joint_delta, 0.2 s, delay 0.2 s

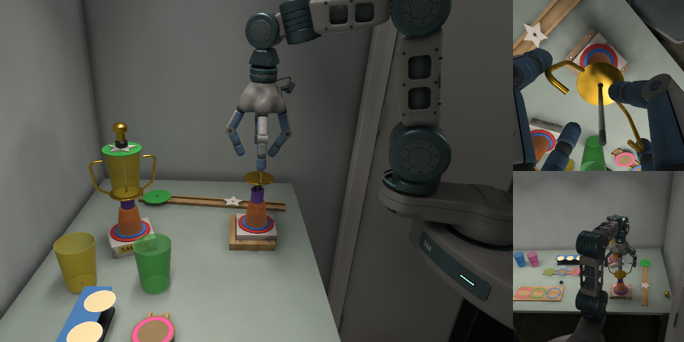R joints 28 8 4 105 0 72 -110, 479 -273 238, -1 1 -100, 26 96 1, 138, tips 0 -76 158, 28 0 158, 0 81 158, -43 0 158. Torso joints 587. Base. Camera 744 498 553, -29 -86 -41, -95 30 5

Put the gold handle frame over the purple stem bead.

R499500508539502450499485t500504501i500500500m500495501r501500500 B500500500
